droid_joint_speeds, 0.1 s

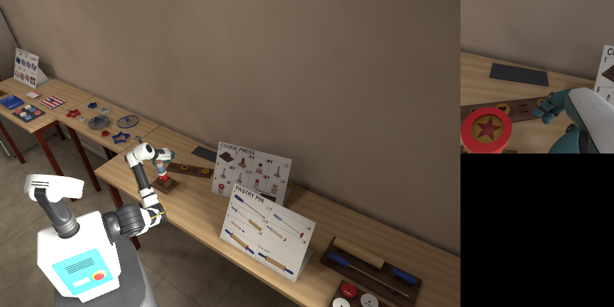R joints 34 17 97 -18 -102 71, 542 -421 233, 34 4 -94, 19 -98 2, 77, tips 15 1 124, 24 93 126, 6 93 125, -10 40 66, -22 39 59. Torso joints 441. Base. Camera -851 -254 1380, 71 -29 -64, -42 -91 -6

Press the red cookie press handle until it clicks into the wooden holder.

[-0.77, 0.13, 0.21, 0.19, 1.00, 0.82, 0.20, 0.000, 0.000, 0.000, 0.000, 0.000, 0.000, 0.000, 0.000, 0.000, 0.000, 0.000, 0.000, 0.000, 0.000, 0.000, 0.000, 0.000, 0.000, 0.00]
